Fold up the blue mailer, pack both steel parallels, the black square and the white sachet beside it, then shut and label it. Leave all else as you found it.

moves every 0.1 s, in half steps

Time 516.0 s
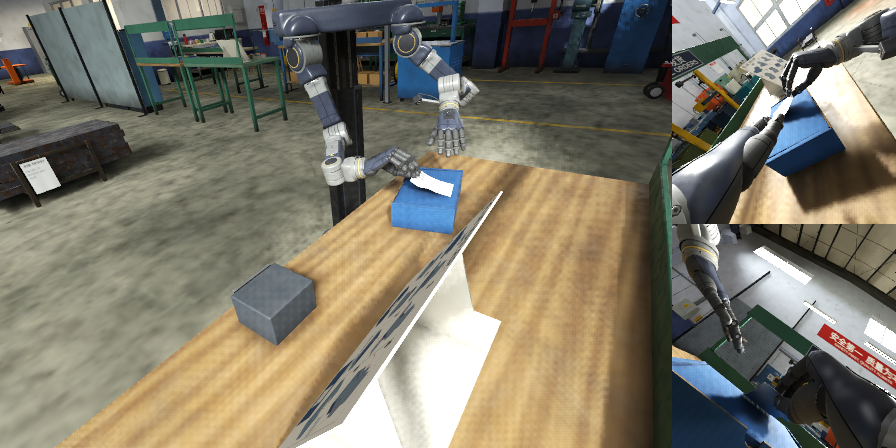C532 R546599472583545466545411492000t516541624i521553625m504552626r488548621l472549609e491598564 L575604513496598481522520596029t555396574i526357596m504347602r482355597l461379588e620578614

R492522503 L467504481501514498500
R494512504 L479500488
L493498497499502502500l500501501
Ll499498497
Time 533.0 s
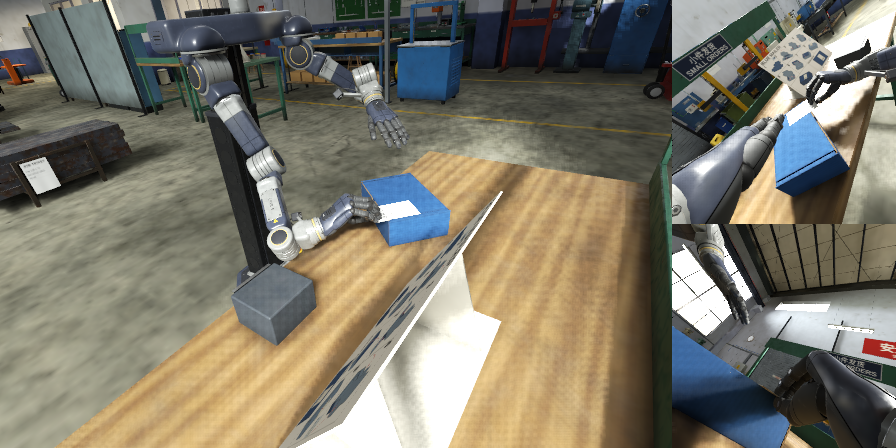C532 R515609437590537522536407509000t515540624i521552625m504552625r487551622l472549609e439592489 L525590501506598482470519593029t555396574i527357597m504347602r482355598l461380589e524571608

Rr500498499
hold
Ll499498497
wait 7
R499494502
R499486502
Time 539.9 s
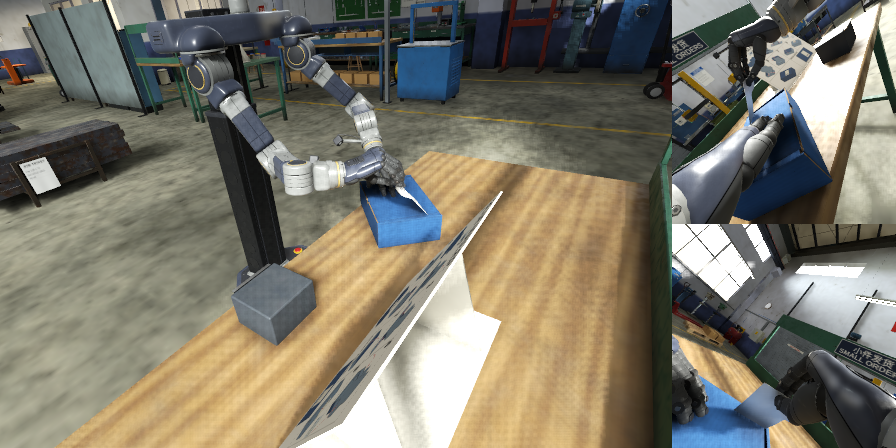C532 R529587440575565514564424512000t515542623i521552625m505552626r488549621l472549609e446590495 L522620484506597477478524595029t555396574i527357597m504346601r482355597l461380588e514582599

R507490503
R505492502499500502500
R506492501498500504500
R506490501
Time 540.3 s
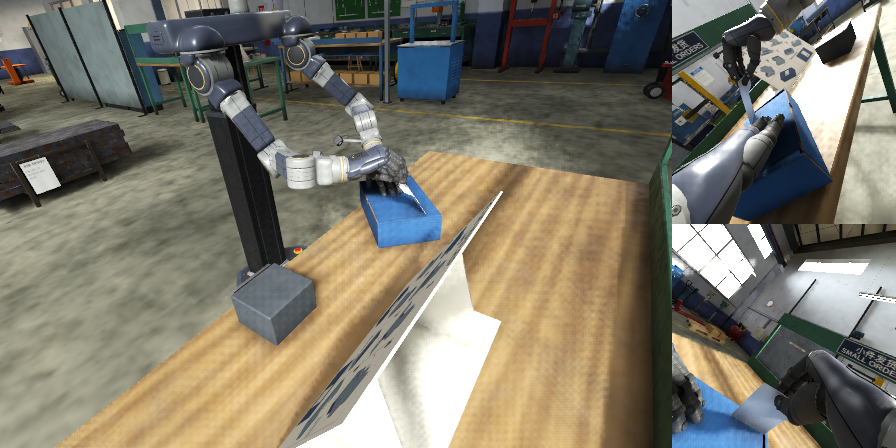C532 R531586440573567513566426512000t515542623i521552625m505552626r488549621l472549609e447589494 L522620484506597477478524595029t555396574i527358597m504346601r482355597l461379588e514582599

R506490501501502503500 Lm501513513
R505490502500500504500 Li500501502
R505490502498500504500
R504490502498500504500
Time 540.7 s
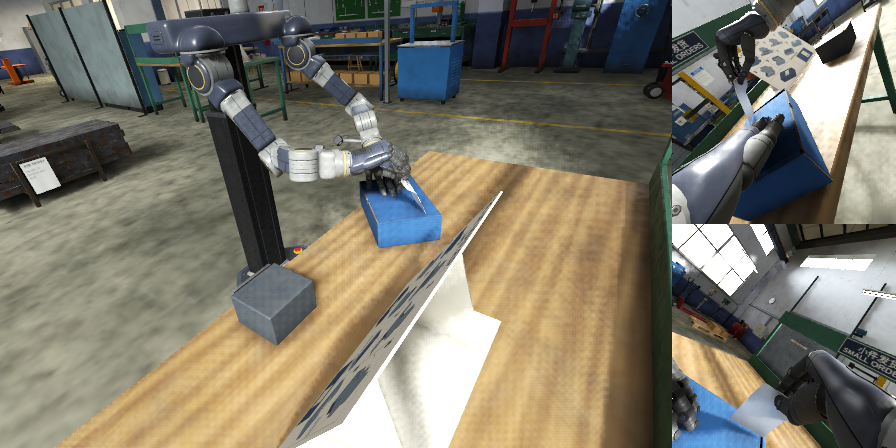C532 R532584440571569513568428512000t515542623i521552625m505552626r488549621l472549609e448588494 L522620484506597477478524595029t555396574i527358598m504346601r482355597l461379588e514582599

R504490502 Li500500501
R504490502 Li500499500
R502490501499500502500 Lm501513513
R500488500 Li500500499
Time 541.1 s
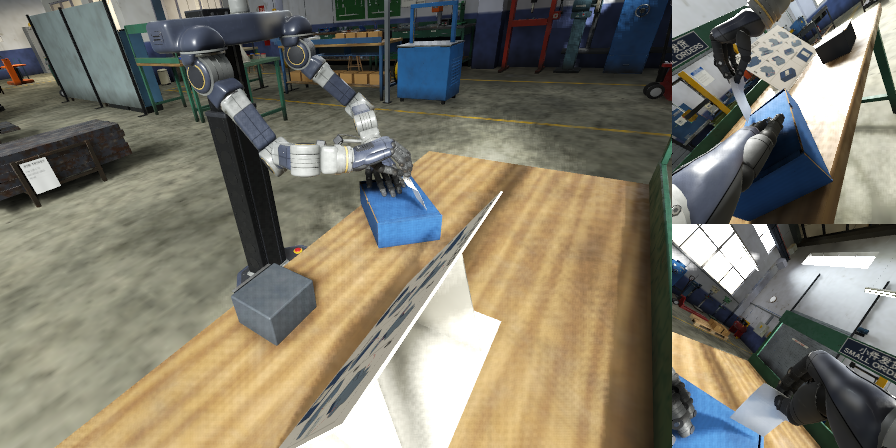C532 R533582440570571512569429513000t515542623i521552625m505552626r488549621l472549609e449587493 L522620484506597477478524595030t555396574i527357597m504346601r482355597l461379588e514582599

R498488499e509492500
R497490501 Li500500499m501514513r500502503
R497490501
Li500499498l500501501
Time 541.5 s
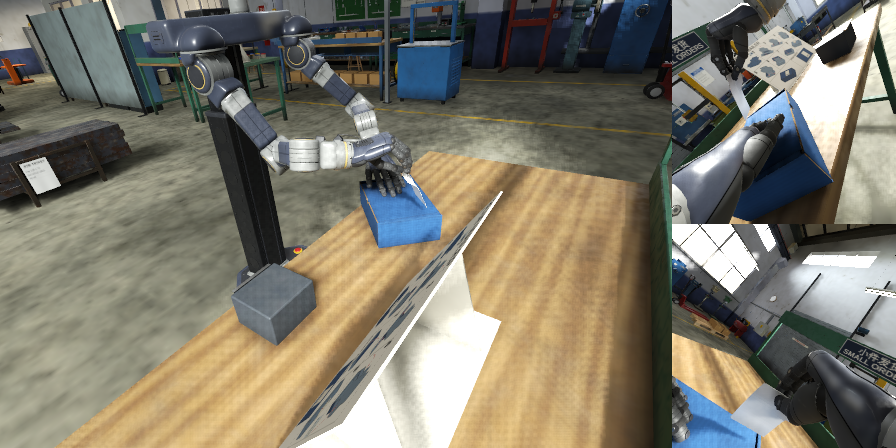C532 R532579440570571512570429513000t515542623i521552625m505552626r488549621l472549609e450586493 L522619484506597477478524595029t555396574i527358599m504347602r482355598l461379588e514582599

Li500498497r500501501l499498497
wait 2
Li500498496
Li500498496
R500500500 Li500498496
Li500498495
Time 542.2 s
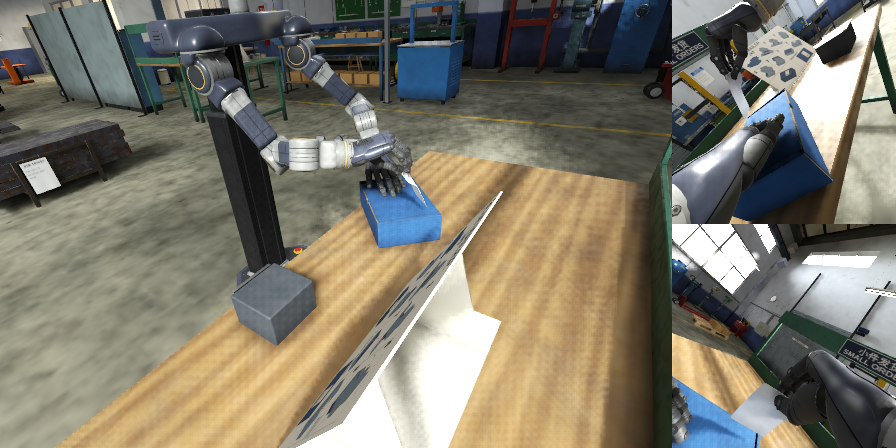C532 R533579440570571512570429513000t515542623i521552625m505552626r488549621l472549609e450586493 L522619484506597477478524595029t555396574i527357598m504346602r482355598l460379588e514582599

Li501497494r500501501
Li500498496
Li500501502
Rt503514495i499490496 L499510508
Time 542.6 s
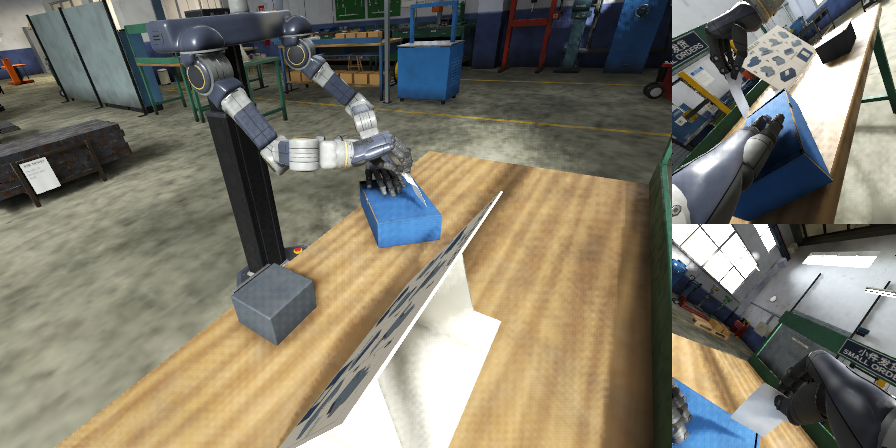C532 R533579440570571512570429513000t515542623i521552625m505552626r488549621l472549609e450586493 L522619484506597477478524595030t555396574i527355595m504346601r482355597l460379588e514582599

Rt503512496i499491497m500494497 L497488516m501514514
Rt502511496i499492497m500495497 L497462525e524476506
Rt502510496i499493497 L501448538
R497498507501500498500m500496498 L506446549m499505504r500499499
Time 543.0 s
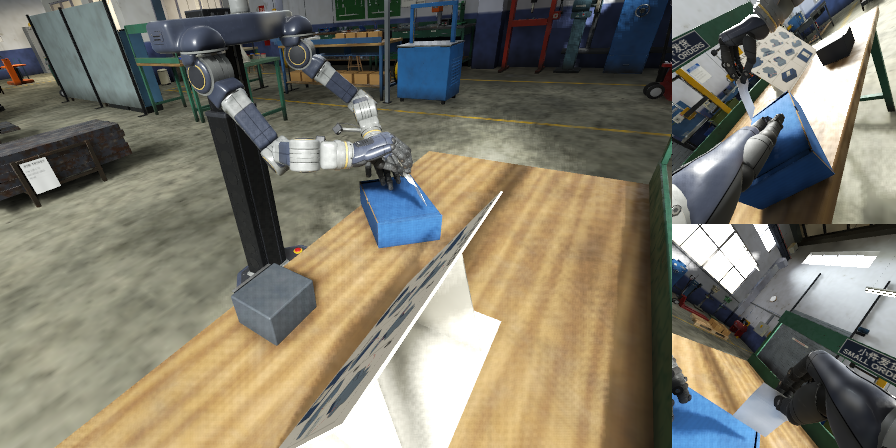C532 R533579440570571512570429513000t515541624i521552625m505552625r488549621l472549609e450586493 L522613489505598480478520595023t555396574i527357597m505359614r482356599l460379588e517580602

R489504524499500487500t502509497 L516450553m499491491
R480512539496500474500m500497498 L521458551502502501500m499488488l500501501
R477516547496498470500i500494497 L514474533m500490490l500498497
R477518547498498471500t502509497
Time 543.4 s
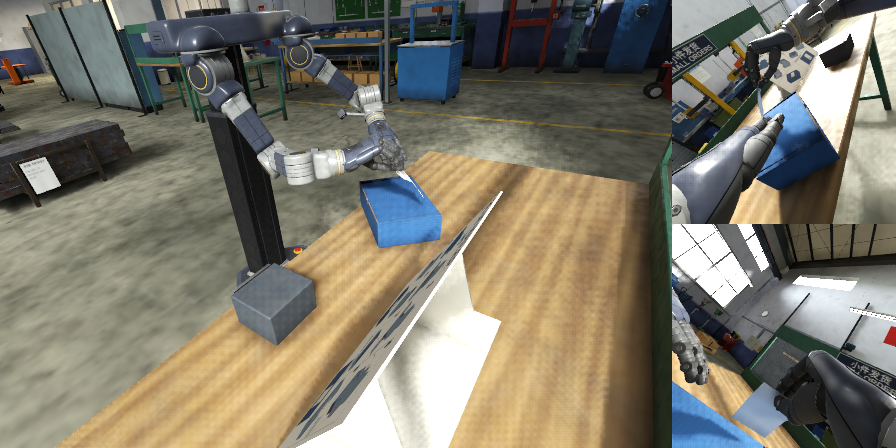C532 R530581447580559512558420514000t515541624i520552625m504552625r488549621l472549609e444592501 L525604499504598481478520596029t555396574i527357597m504348604r482355598l461381590e518578610

R479526537498500475500 L500498500m500498498
R482536529498500479500t501508497i500494498
R487546518499498487500
R491556511499498493500e491506509
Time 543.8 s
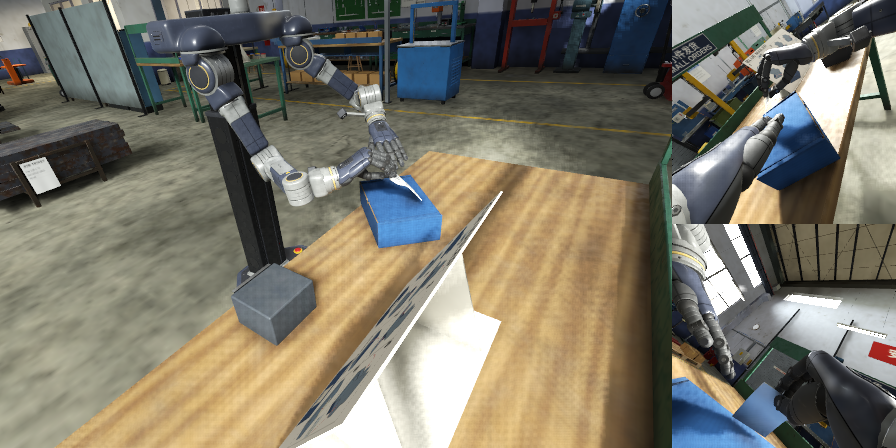C532 R526590454588546511544412516000t516541624i521552625m504552625r488549621l472549609e437597507 L525604499504598481478519596029t555396574i527357597m504347602r482355598l461379588e518577610

R488550503m500497499
R484538502
R483530499
R485528500
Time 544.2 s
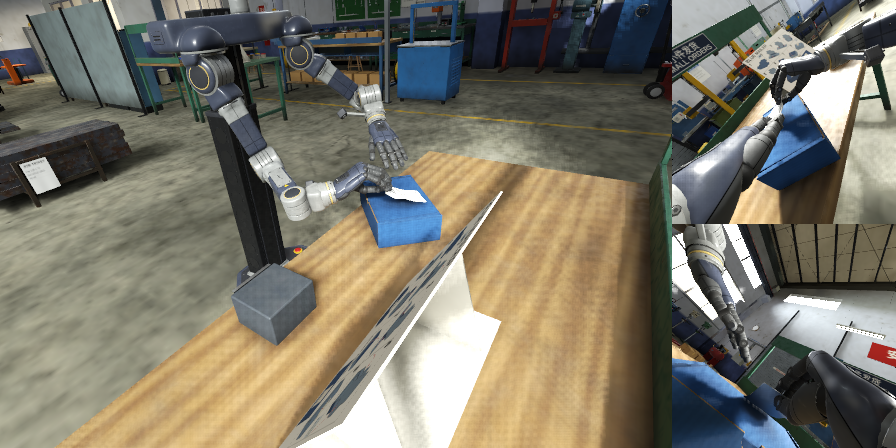C532 R523599453588545511543411516000t516541624i521552625m504552626r488549621l472549609e435598508 L525604499504598481478519596029t555396574i527357597m504347602r482355598l461379588e519577610

R489526500
R493522501
R495512502
hold
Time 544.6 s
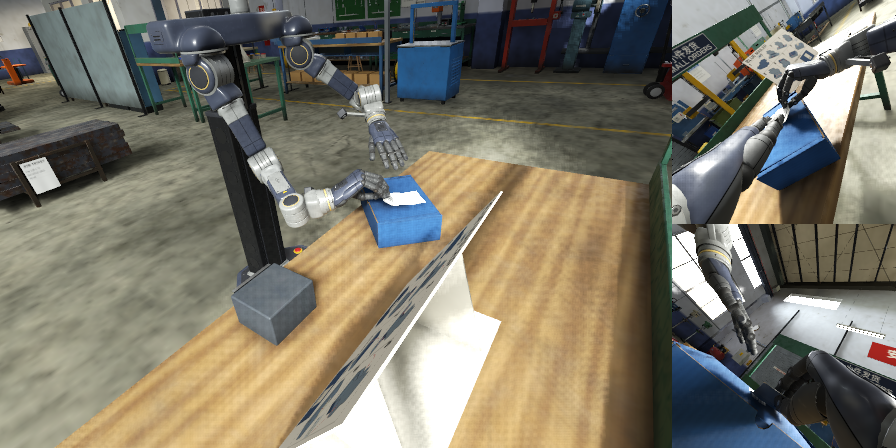C532 R522603453588545511543411516000t516541624i521552625m504552626r488549621l472549609e433599508 L525604499504598481478519596029t555396574i527357597m504347602r482355598l461379588e518577610

hold
L507504466
L516508430
L519510419
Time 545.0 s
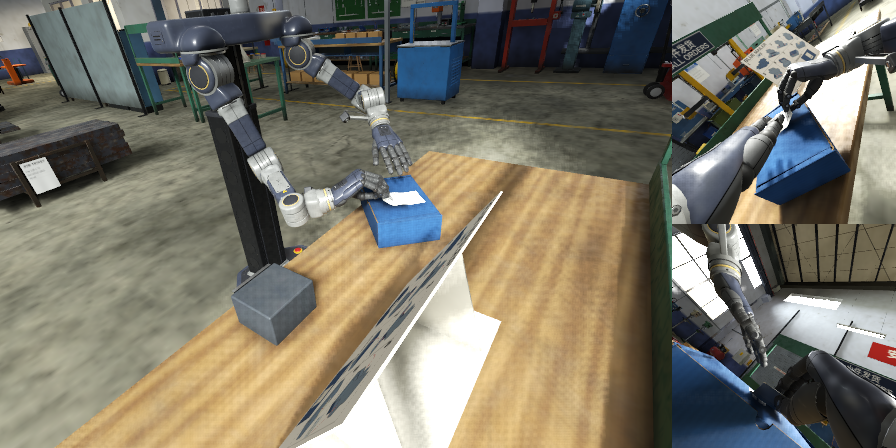C532 R522603453588546511544411516000t516541624i521552625m504552626r488549621l472549609e433599508 L528606489504598482478519596029t555396574i527357597m504347602r482355598l461379588e520575603

L518514425e512476431
L514528440499498497500e503484444
L510540458l500501501
L505546480l499498497
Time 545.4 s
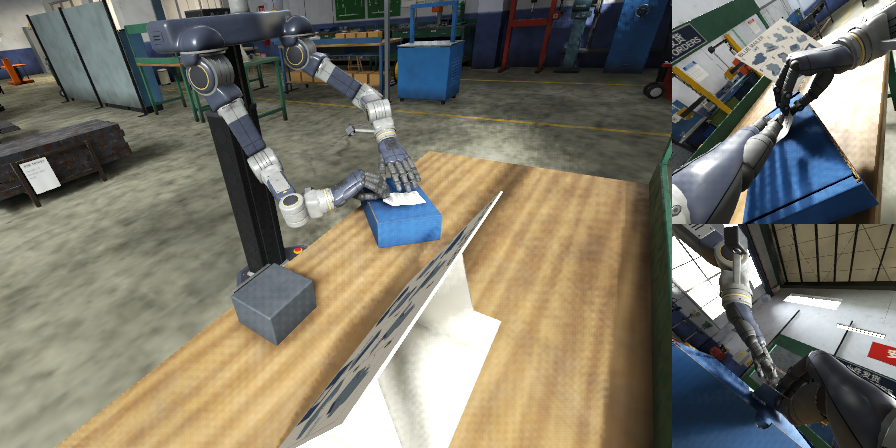C532 R522603453588545511544411516000t516541624i521552625m504552626r488549621l472549609e433599508 L531613477505598482478519596030t555396574i527357597m504347602r482355597l461380589e521572590

L501544494
L498538499
L499530502
L498524504t499499500
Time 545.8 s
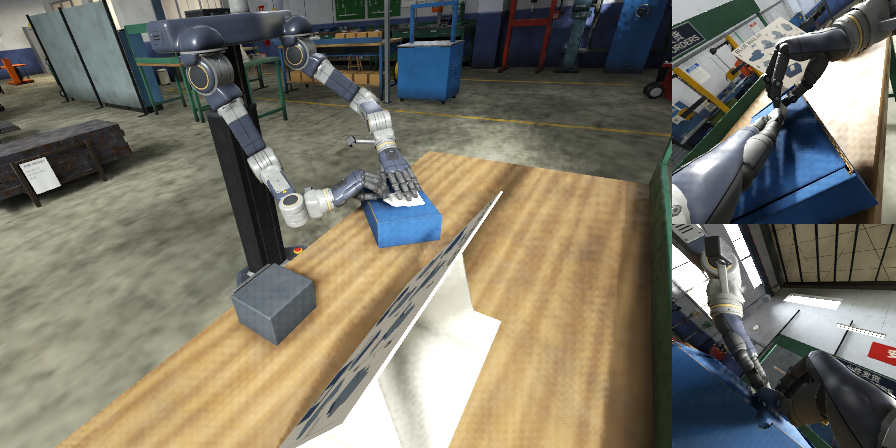C532 R522603453588546511544411516000t516540624i521552625m504551625r488549621l472549609e433599508 L531619476505598479478522595031t554396574i527354594m505344599r483354596l460379588e519576590

L498522504t501500501m500502503r500501500
Lm499503504r500501501l500498497
L498516504508500501500m499503504r500502502
L498516504t502502502i500503504m499503503
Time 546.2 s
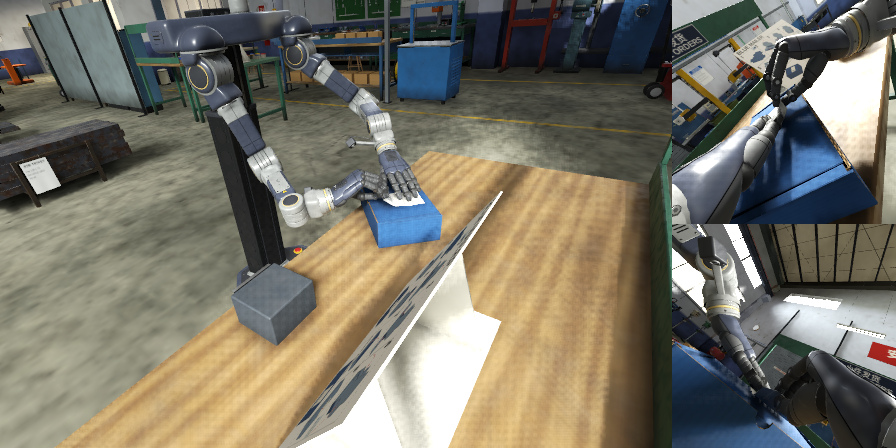C532 R522603453588545511544411516000t516540624i521552625m504551625r488549621l472549609e433599508 L531620476505597477478523595031t554395573i527354593m505344599r483354595l461379588e518577591

Li500504505r500503503
Rt501507498i499495498m500499499 Lt503502502m499504504
R500496500t500502500i500498500m500499500 Li500505506m499506506r499502503
R500494500t500499500i500501500m500501500r500501500l500501500 Li500505507r499503503
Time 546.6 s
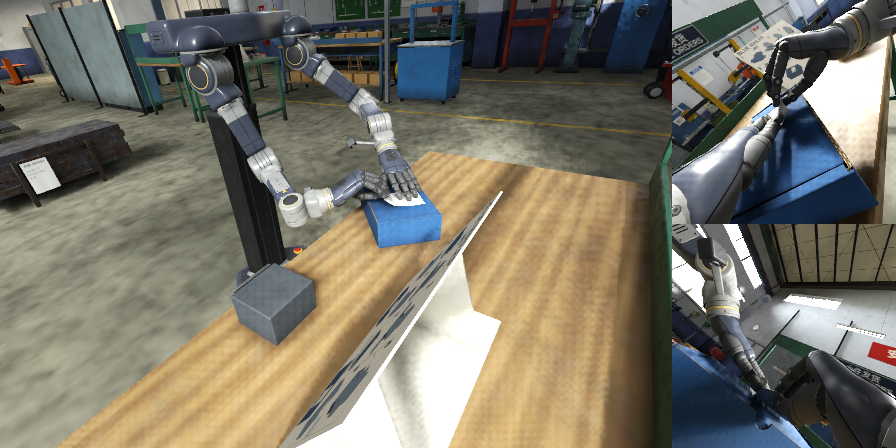C532 R522602453588545511544411516000t516539624i521552625m504551625r488549621l472549609e433599508 L531620476505597477478524595031t554395574i527354594m505345599r483354596l461379588e518577591

R500492500t500498500i500503500m500503500r500503500l500503500 Lt504503502i500506507r499503504
R500490500t500498499i500504500m500504500r500504500l500504500 Lm498507508
R500490500t500498499i500505500m500505500r500505500l500505500 Li500505506m498508509r499503504
R500492500t500493499i500510500m500512500r500510500l499514500 Li499507507m498506507
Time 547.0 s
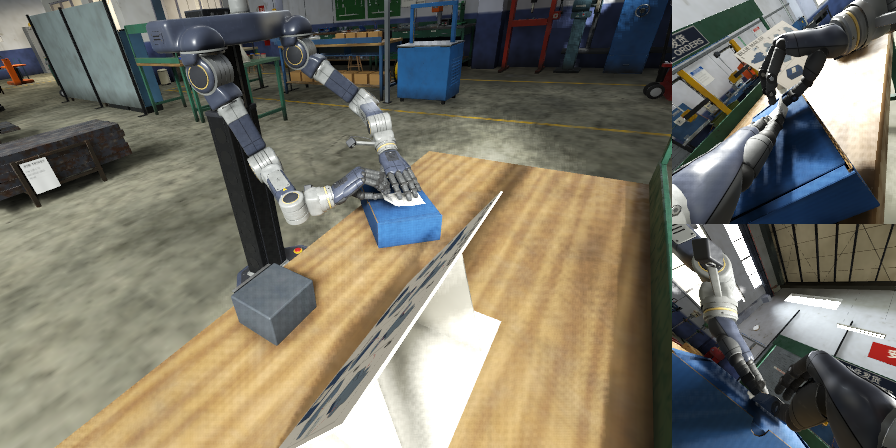C532 R522601453588545512544411516010t516531625i521557625m504556625r488554621l472554609e434599508 L531619476506597477478524595031t555396575i527355595m505346600r482355597l461379588e518577591

R497494501t500493499i500509500l500512500 Li499507508m498506507
R497494501t500494499r499510501l500508500
Rl501505500 Lm498506507
Ri500501500 Li499507507
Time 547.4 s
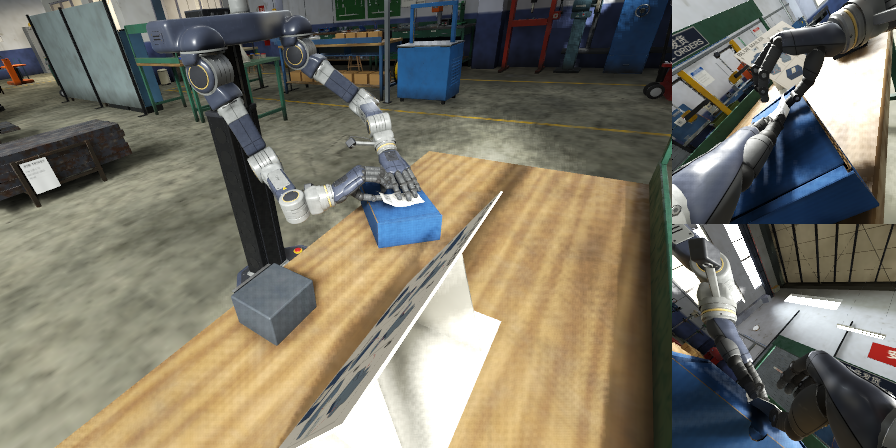C532 R522600454588545512543411516028t515522624i521565625m504565625r487565622l472566609e434599508 L531619476506597476478524595031t556397575i527356596m504346601r482355597l461379588e518577591

R496500498t500503499 Lt502500500m498507508
Li499507507r500502502
Rt500504499 Lt501500499
Rt500505500 Lt502501499r500502502
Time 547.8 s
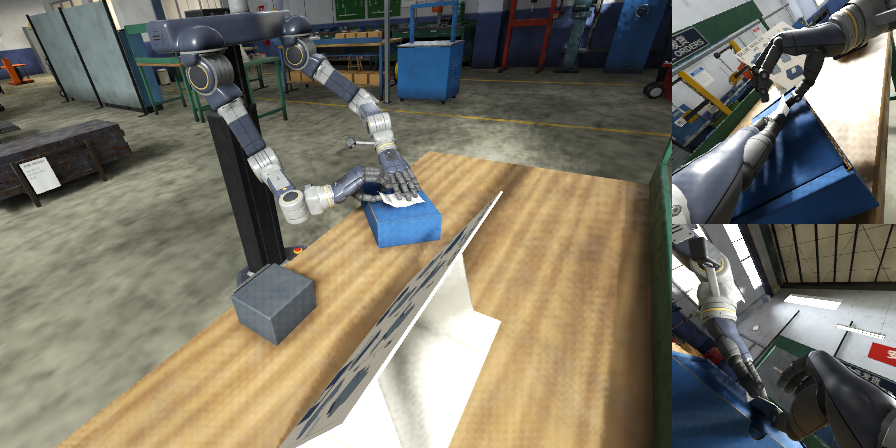C532 R522600453588545512543411516027t515523624i521565625m504565625r487566622l473568609e434599508 L531619476506597476478524595030t557397575i527357597m504346601r482355597l461379588e518577591

R492500499t500506500 Lt501500499
R487500499 Lt501500500i499506507
R483498499t500506499 Lt503501500
R479496497t500506499 Lt501500500r501502502
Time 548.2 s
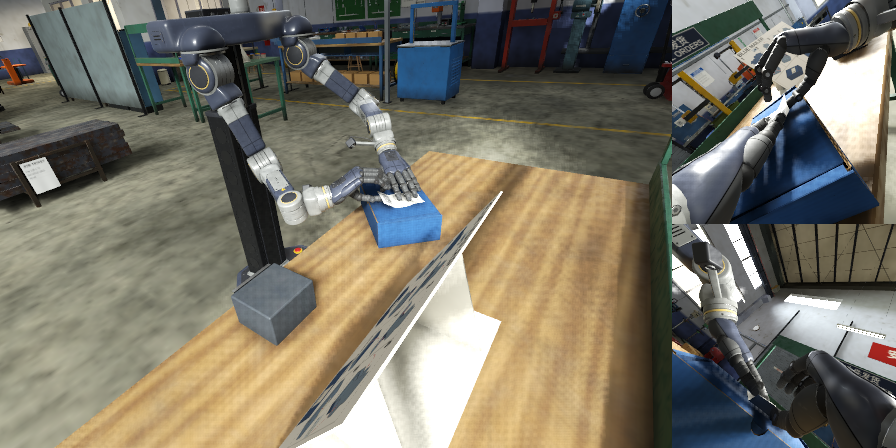C532 R521601454588545512543411516026t514524625i521565625m504565625r487566622l472568609e433599508 L531619476506597476479525595030t558397574i527357598m504346601r482355597l461379588e518577591

R474492495t501507499 Lt499500500i499505506
R471490496t501507499 Lt497499500i499505505
R477492496 Li498507507
Rt501507498 Li498508507r499502503
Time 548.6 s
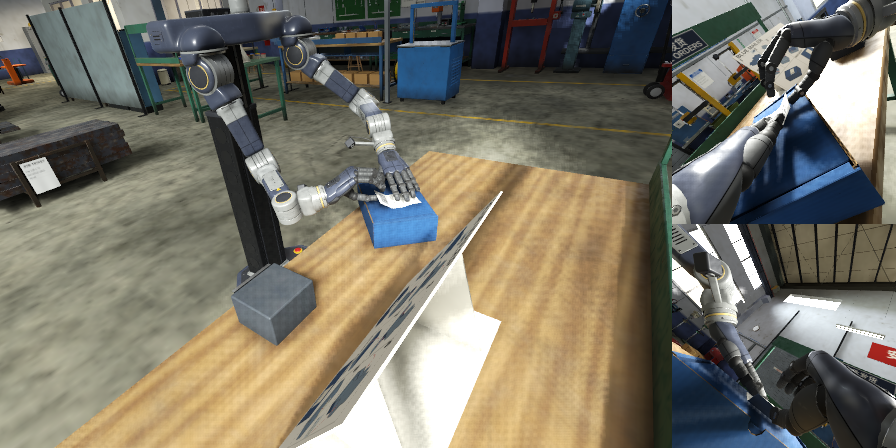C532 R518600453588545512543411516025t515525625i521565625m504565625r487566622l472568609e431600509 L530619476506597476480525595030t556396574i528357598m506346601r484355597l461379588e518577591

Rt501507498 Li498505505r498502503
Li497505505l500501501
Rt499500500 Li497504504m496508508r498501501l499498497
Rt499498501
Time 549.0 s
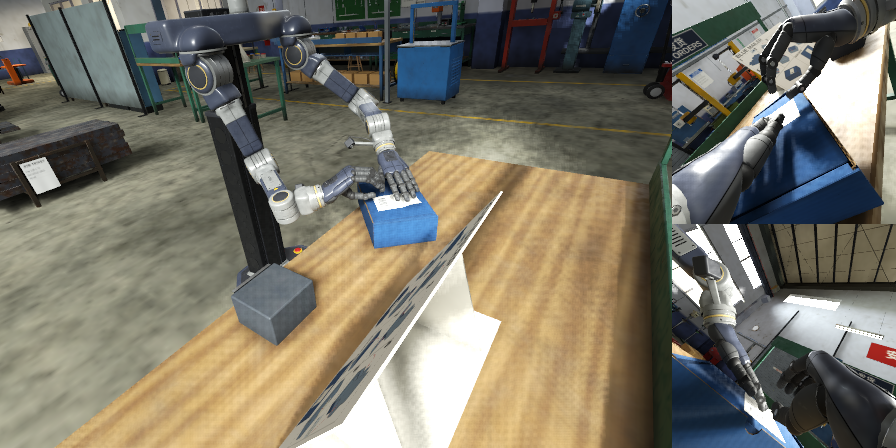C532 R516599453589545511543411516019t516531623i521565625m504565625r487566622l472568609e431600509 L530619476506597477479524595029t555396574i527357598m505346601r482355597l461381589e518577591

R504502500t499497501
R504502500 Lm497509509
Rt500499500
hold
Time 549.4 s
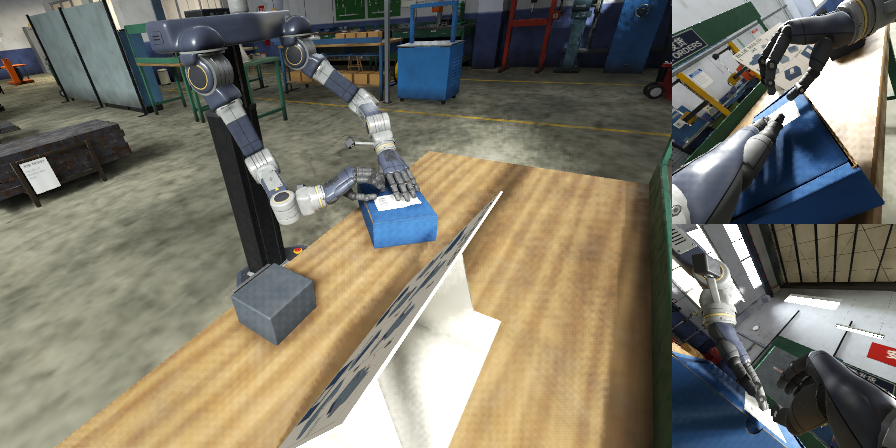C532 R517600452588545511543411516022t515528624i521565625m504565625r487566622l472568609e431600508 L530619476506597477480524595030t555396574i527357597m505346600r482355597l460379588e518577591

Lm497510510l500498497
hold
R492492488 L503510508
R476478461e522490475 L503496508m496510511r500502501
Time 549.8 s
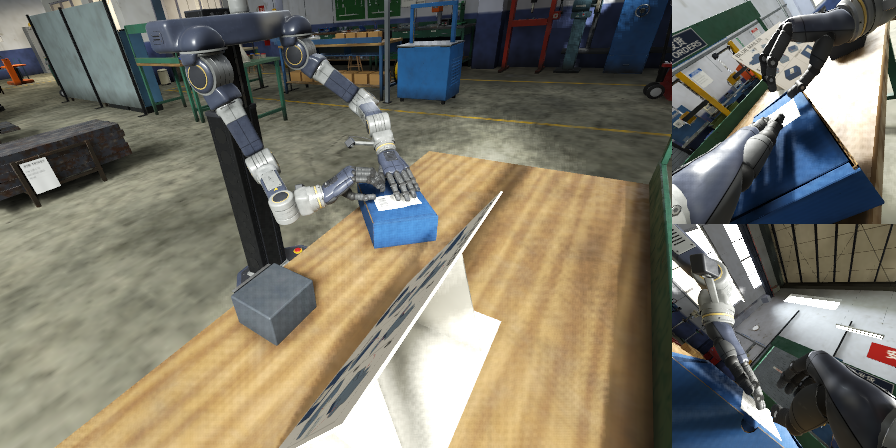C532 R516599451588545511543411516022t515528624i521565625m504565625r487566622l473568609e432599508 L530619476506597477479524595029t555396574i526358598m505346601r482355597l461380589e518577591

R472468439e535480457 L504484506
R484464429 L502474505i500502502m497509509
R495464423 L484474502i501498499m498508507r500499499
R501464419 L455484497504500502500i501496496m500503502
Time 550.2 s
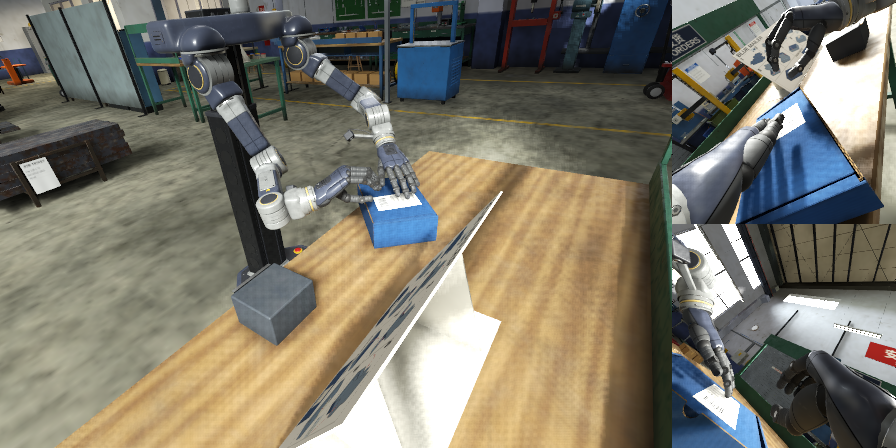C532 R513591434588545512543411516022t515528624i521565625m504565625r487566622l473568609e439594496 L529614476505598481478520595023t555396574i526359600m501356611r482356598l461380589e520575590

R506462419 L437494494m502494495e493504486
R508460420 L433500494i501498498m503491492e491506485
R509460423 L445508495m502493493
R511460422 L472522498
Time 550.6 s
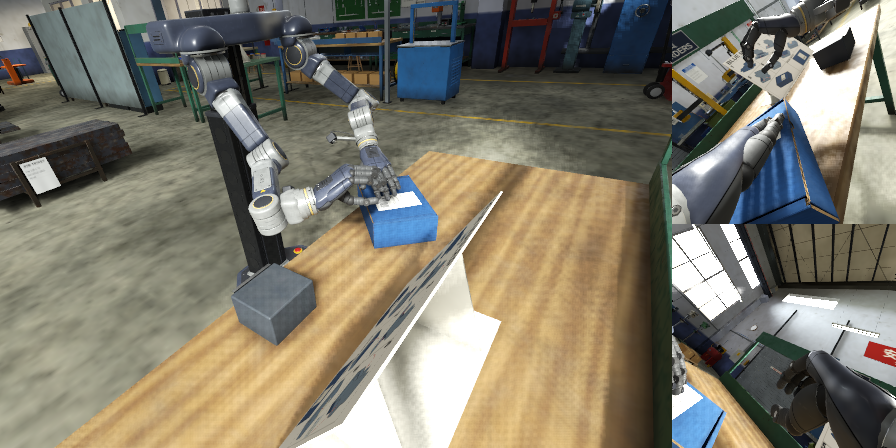C532 R516583415588545512543411516022t515528624i521565625m504565625r487566622l473568609e444583478 L516616474505598481478519596029t555396574i527356597m504347603r482356597l461380589e517577587

R509470441 L493530501
R503484475 L499530502
L500522504m500499499
L502514505i500503503r501500501
